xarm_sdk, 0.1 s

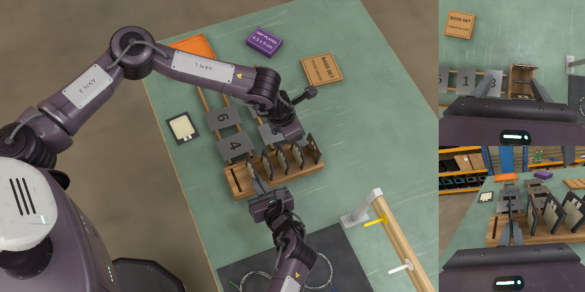R 552 104 66, 6 91 -42, 100 -7 0, 5. L 698 169 152, 45 -3 -89, -8 -100 -1, 82. Camera 265 -274 1270, 18 39 -90, 91 -42 0
right.set_servo_cartesian([551.8, 103.7, 66.5, -179.8, -65.2, 85.9])
right.set_gripper_position(41)
left.set_servo_cartesian([698.0, 168.8, 152.1, -179.6, -26.7, -4.6])
left.set_gripper_position(633)

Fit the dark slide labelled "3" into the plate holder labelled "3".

right.set_servo_cartesian([551.4, 104.9, 66.6, -179.8, -65.1, 85.9])
right.set_gripper_position(0)
left.set_servo_cartesian([664.4, 208.8, 142.8, -180.2, -30.7, -4.9])
